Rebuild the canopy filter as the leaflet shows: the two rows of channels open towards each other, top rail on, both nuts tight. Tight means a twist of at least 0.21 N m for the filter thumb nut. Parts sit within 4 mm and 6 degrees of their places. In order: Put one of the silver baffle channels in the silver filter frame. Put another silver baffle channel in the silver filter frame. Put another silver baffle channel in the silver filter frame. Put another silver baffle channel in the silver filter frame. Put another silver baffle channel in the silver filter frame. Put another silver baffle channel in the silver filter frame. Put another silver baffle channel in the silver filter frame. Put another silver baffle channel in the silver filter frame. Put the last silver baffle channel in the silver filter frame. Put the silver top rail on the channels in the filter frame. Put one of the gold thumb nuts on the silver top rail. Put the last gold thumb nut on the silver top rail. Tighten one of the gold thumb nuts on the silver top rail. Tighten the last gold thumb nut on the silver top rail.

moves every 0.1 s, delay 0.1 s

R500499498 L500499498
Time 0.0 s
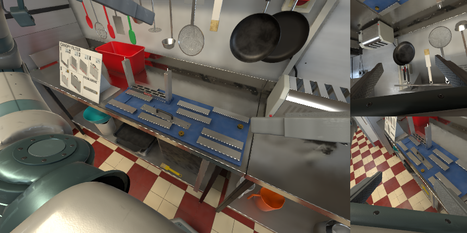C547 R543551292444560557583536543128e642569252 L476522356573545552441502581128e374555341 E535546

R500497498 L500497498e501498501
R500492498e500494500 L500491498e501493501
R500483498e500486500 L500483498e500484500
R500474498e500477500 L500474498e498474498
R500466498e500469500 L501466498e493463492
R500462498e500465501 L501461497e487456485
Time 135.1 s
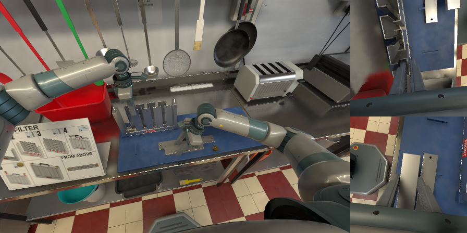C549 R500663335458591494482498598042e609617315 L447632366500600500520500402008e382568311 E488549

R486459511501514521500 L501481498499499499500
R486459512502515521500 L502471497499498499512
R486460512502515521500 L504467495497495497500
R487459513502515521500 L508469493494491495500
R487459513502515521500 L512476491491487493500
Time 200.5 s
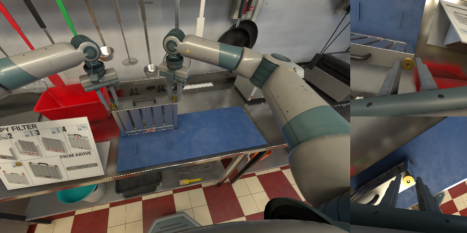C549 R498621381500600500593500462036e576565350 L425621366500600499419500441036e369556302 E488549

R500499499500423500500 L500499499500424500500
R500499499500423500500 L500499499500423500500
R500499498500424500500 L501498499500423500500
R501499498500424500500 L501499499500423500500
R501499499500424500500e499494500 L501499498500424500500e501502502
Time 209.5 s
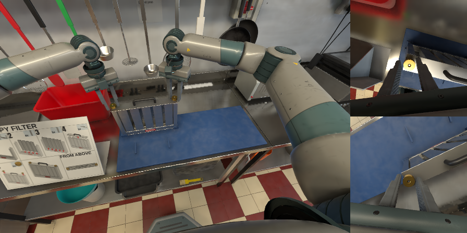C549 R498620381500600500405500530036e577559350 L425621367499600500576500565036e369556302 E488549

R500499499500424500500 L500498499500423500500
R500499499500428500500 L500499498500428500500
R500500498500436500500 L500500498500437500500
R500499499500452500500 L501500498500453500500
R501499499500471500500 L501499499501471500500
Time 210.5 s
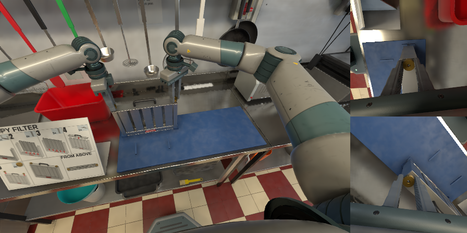C549 R498622381500600500433500425027e578560350 L425622366499600500472500596025e369558302 E488549

hold
R500499499500507500500 L500499499500507500500
R501499499500519500500 L500499499500519500500
R501499499500536500500 L500499499500536500500
R501499499500551500500 L500499499500551500500
R501499499500562500500 L500499499500562500500e502498502
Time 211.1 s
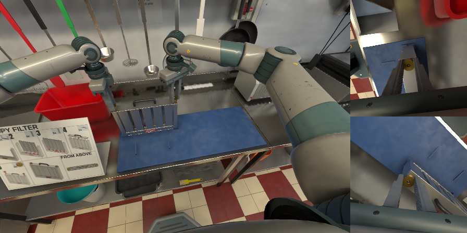C549 R498622381500600500422500437027e578560350 L425622367499600500488500599025e369558302 E488549

R501499499500568500500 L500499499500568500500
R501499499500571500500 L500499499500571500500
R501499500500572500500 L500499498500571500500
R501499500500572500500 L500499498500571500500e502499502
R501499500500572500500 L500499498500571500500
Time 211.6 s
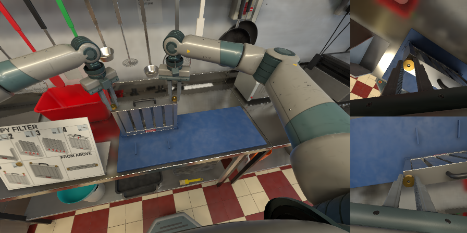C549 R498622381500600500402500521027e577561350 L425622367500600501570500572025e369558302 E488549

R502499500500572500500e496500501 L500499498500572500500
R502499499500572500500 L500499498500572500500
R502499499500572500500 L499499498500572500500
R502499499500572500500 L499499498500571500500e501498501
R502499499500572500500 L499499498500571500500
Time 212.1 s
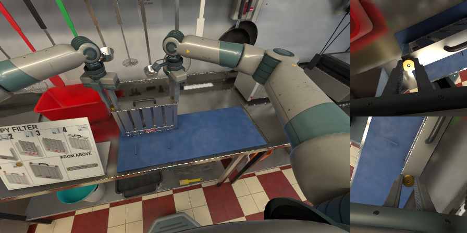C549 R497622381500600500462500592027e577561350 L425622367501600500599499483025e369557302 E488549

R502498499500572500500 L499498498500571500500
R502498499500572500500 L498498498500572500500
R502498498500572500500 L498498498500572500500
R502498498500571500500 L498498498501572500500e502499502
R502498498500571500500 L498498498501571500500
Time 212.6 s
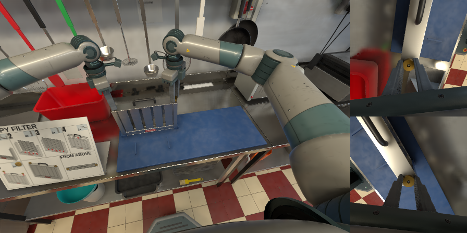C549 R497621381500600500555500584027e577562350 L425621366501600500542499409025e369556302 E488549

R502498498500572500500 L498498498501571500500
R502498498500572500500 L498498499501571500500
R502498498500572500500 L498498499501571500500e502498502
R501498498500572500500 L498498499501571500500
R501498498500566500500 L498498499501567500500
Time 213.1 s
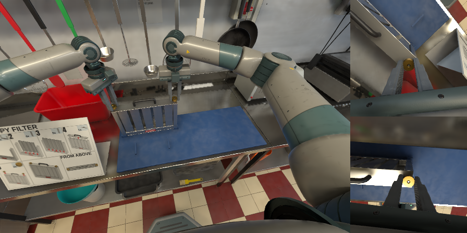C549 R498622381500600500600500502027e577564350 L425622366501600499449500414025e369557302 E488549

R501498498500557500500 L498498500501559500500
R501498498500542500500 L498498500501544500500
R501498498500526500500 L498498500501527500500
hold
R501498498
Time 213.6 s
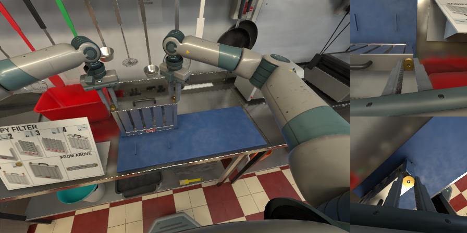C549 R498622381500600500577500437027e576566350 L425622366501600499405500469025e369557302 E488549

hold
hold
hold
R501498498500511500500
R501498498500522500500
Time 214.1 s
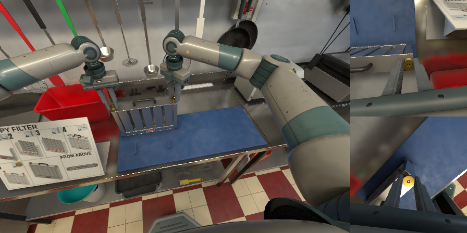C549 R498622381500600500574500433027e576566350 L425622366501600499404500473025e369557302 E488549

R501498498500531500500
R501498498500532500500
R501498498500524500500
hold
hold
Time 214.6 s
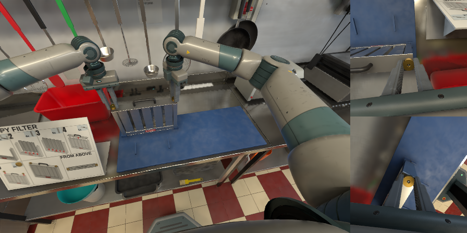C549 R498622381500600500549500413025e576567350 L425622366501600499404500473025e369557302 E488549

hold
hold
hold
R500499498500502500519 L499498499501501501519
hold
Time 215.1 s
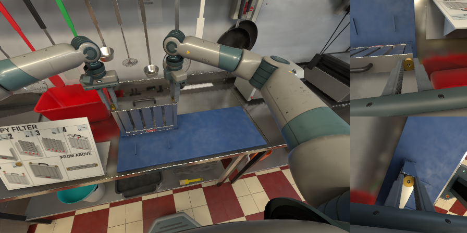C549 R498622381500600500545500411028e576567350 L425622366501600499404500473028e369557302 E488549

R500499498500501500500
hold
R501496499 L501497499
R501492499 L501493499
R501484498 L500485498
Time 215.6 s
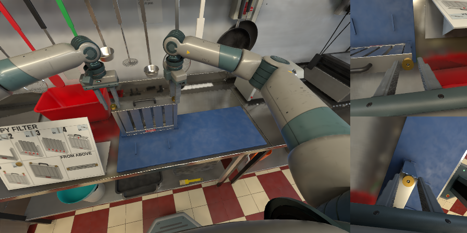C549 R498621381500600500544500410044e577567350 L425621366500600500403500474044e369556302 E488549

R502476496501499501500 L500476496501499499500
R505470492503497501500 L498469491503497499500
R510468488506495502500 L497467485506495498500e484485485
R514469482509492504500 L495469477509493497500e475486475
R519473476512490506500e540489490 L493473471513490495500
